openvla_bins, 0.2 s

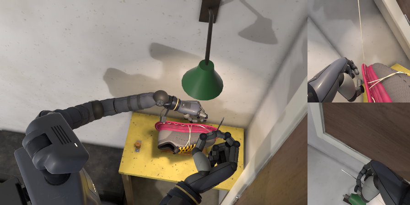R 135 59 671, 6 -92 39, 100 5 -3, 0, tips 18 39 106, 19 51 108, 7 45 63, -10 43 56, -22 41 51. L 215 89 1460, 52 59 62, -83 18 52, 5, tips 17 -33 106, 18 -61 108, 6 -43 75, -10 -40 66, -21 -39 60. Base. Camera 1487, 1 -55 -83

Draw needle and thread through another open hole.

128 127 117 132 129 128 0 128 128 128 128 128 128 128 128 128 128 128 128 128 128 128 128 128 128 128 128 128 14 128 128 128 128 128 128 128 128 128 128 128 128 128 128 128 128 128 128
